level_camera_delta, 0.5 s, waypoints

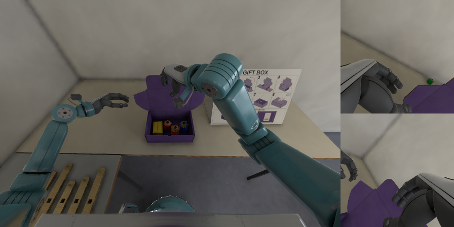R -6 267 348, -21 91 35, -49 -41 77, 34, tips 15 22 125, 21 71 125, 4 71 126. L -214 381 391, 96 27 11, 16 -19 -97, 34, tips 15 -22 124, 21 -71 125, 4 -72 125. Base. Head 0 50. Camera 1334, 0 77 64, 100 0 0

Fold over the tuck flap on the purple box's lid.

R439478570499500501501t500500500i500500500m500500500 L531500530491500468501t500500500i500500500m500500500 B500500500 E501500
